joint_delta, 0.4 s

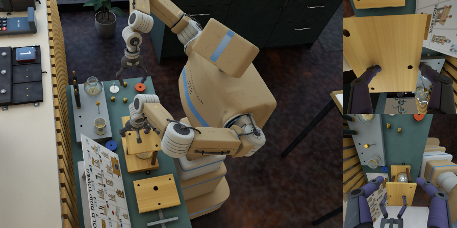R joints 131 40 -103 126 -71 30 8, 318 -201 287, 2 18 -98, -99 11 0, 73, tips 0 -45 146, 0 45 147. L joints 111 -2 -107 90 -62 19 -1, 364 -1 179, -2 -17 -99, 99 -12 0, 77, tips 0 48 146, 0 -46 147. Torso joints 464. Base. Camera 614 665 1436, -29 -47 -83, -93 35 13

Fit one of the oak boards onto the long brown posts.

R500500500500500500500501t500500500 L497500498500501498499485t500473496i500539491 B500500500
